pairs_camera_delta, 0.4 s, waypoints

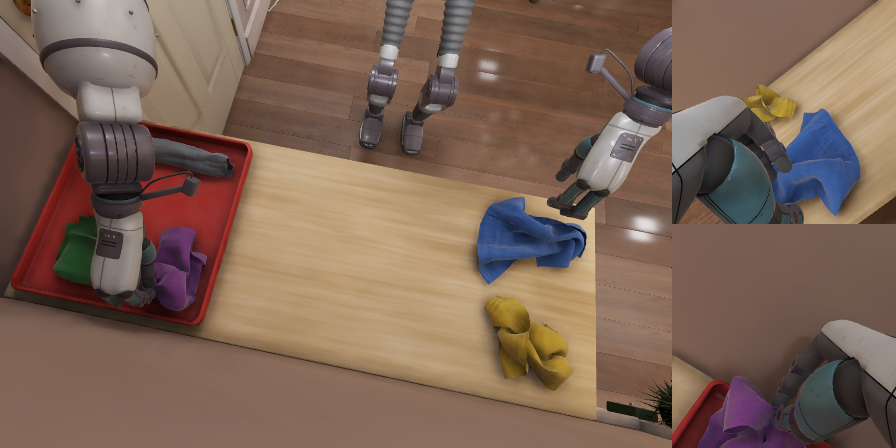R -333 108 651, -12 46 88, -20 86 -47, 0, tips 21 52 153, 29 69 154, 3 61 154. L 434 -69 712, -3 29 96, 31 -91 28, 38, tips 21 -29 153, 30 -87 154, 6 -87 155. Base. Camera 765, 3 -29 -96

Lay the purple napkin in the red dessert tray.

R: position x=+8 y=-33 z=+39 rotation rx=+3.3 ry=+0.6 rz=+0.0 thumb thumb_x=+5 thumb_y=+34 thumb_z=-16 index index_x=+0 index_y=-22 index_z=-10 middle middle_x=+3 middle_y=-11 middle_z=-6 | L: position x=+0 y=+0 z=+0 grip=+1 thumb thumb_x=+0 thumb_y=+0 thumb_z=+0 index index_x=+0 index_y=+1 index_z=+1 middle middle_x=+0 middle_y=+0 middle_z=+0
